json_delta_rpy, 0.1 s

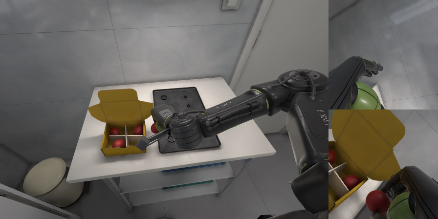R 434 -72 934, 28 3 -96, 94 20 28, 24, tips 15 18 124, 15 70 125, 6 45 63, -10 43 56, -22 42 51. L 272 466 1201, 72 -68 11, -68 -67 31, 96, tips 15 12 123, 21 -106 124, 4 -106 125, -13 -107 122, -28 -104 102. Base. Head -13 46. Camera 99 -17 1374, 68 -16 -72, -23 -97 0

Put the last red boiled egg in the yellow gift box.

{"right": {"position": {"x": -0.2, "y": 8.6, "z": 1.1}, "rotation": {"roll": -1.5, "pitch": 2.2, "yaw": 2.9}, "grip": 0.10}}
